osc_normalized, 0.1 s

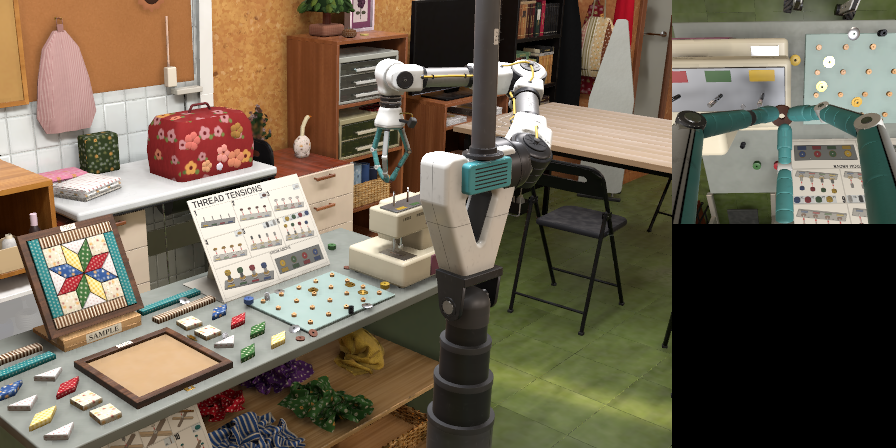R 493 -184 1083, 0 1 -100, 39 92 1, 10, tips 0 -13 199, 10 5 199, -9 6 199. Base. Camera -1203 1354 1717, 74 -59 -32, -62 -78 1

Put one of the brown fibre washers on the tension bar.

[0.002, -0.024, -0.004, 0.003, 0.003, 0.008, 1.00, 0.000, 0.000, 0.000, 0.000, 0.000, 0.000, 0.000, 0.000, 0.000, 0.000, 0.000, 0.000]
